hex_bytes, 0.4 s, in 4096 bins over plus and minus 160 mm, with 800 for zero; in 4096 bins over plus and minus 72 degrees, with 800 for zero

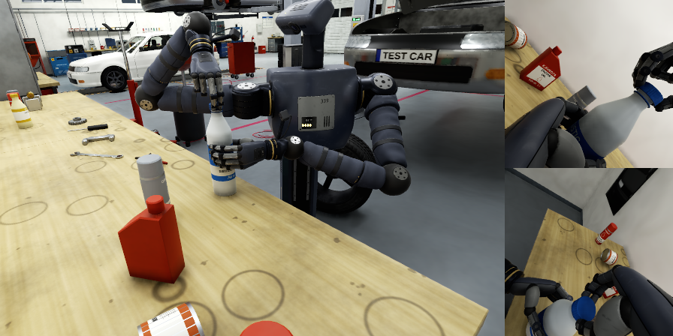R -109 176 801, 0 100 -1, 27 -1 -96, 27, tips 14 24 124, 23 67 125, 6 66 125, -10 43 56, -22 42 51. L -111 298 808, -94 -5 35, 34 5 94, 53, tips 16 -13 124, 21 -82 125, 4 -81 125, -13 -80 121, -28 -80 109. Camera 456, -2 42 91, 100 5 0

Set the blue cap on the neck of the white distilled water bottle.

7FF7F680180780E8F5DF18008008008008008008008008008008008008008008008008008008008008009B78008008008008008008008008008038107FD7FF8107FF
